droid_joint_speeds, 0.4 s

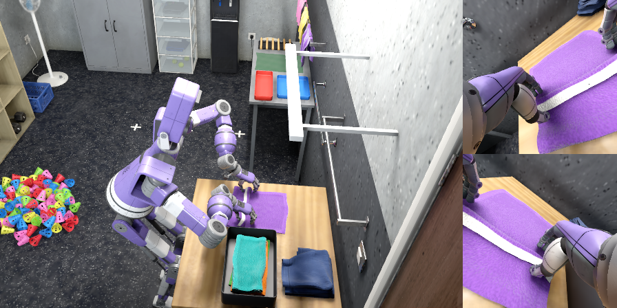R joints 92 29 -102 120 15 -88 100, 448 -23 809, 11 0 -99, 99 -1 11, 46, tips 15 16 125, 21 77 125, 4 77 125, -12 78 122. L joints 109 55 -123 128 11 -65 104, 451 175 809, 12 0 -99, -99 1 -12, 47, tips 15 -16 124, 21 -77 125, 4 -78 125, -12 -78 122. Torso joints 416. Base. Camera 473 -1353 2391, -6 75 -66, 100 10 2

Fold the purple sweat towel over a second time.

[0.08, 0.03, -0.01, -0.17, 0.03, 0.20, -0.06, 0.52, 0.000, 0.000, 0.000, 0.000, 0.000, 0.000, 0.000, 0.000, 0.000, 0.000, 0.000, 0.000, 0.04, -0.10, 0.05, -0.23, 0.11, 0.15, -0.05, 0.51, 0.000, 0.000, 0.000, 0.000, 0.000, 0.000, 0.000, 0.000, 0.000, 0.000, 0.000, 0.000, 0.003, 0.000, 0.000, 0.000]
